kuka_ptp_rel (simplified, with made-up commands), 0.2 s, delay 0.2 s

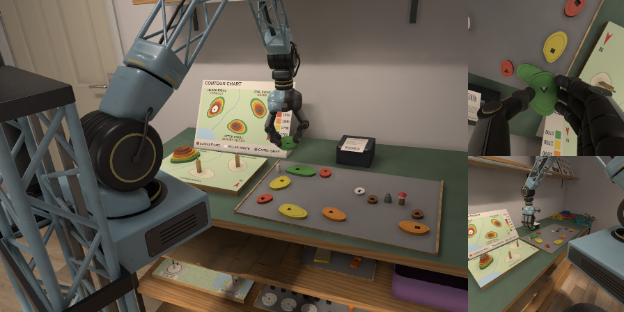R joints 0 41 17 100 -18 41 -100, 728 151 145, 1 -1 -100, -60 80 -1, 41, tips 0 -33 176, 30 24 177, 0 31 178, -30 30 178. Torso joints 565. Base. Camera -219 -661 661, 59 69 -42, 73 -68 -9

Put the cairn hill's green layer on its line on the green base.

PTP_REL {A1 -3.67, A2 0.33, A3 1.14, A4 -0.32, A5 -1.22, A6 0.12, A7 1.11}
GRIP(25.7)
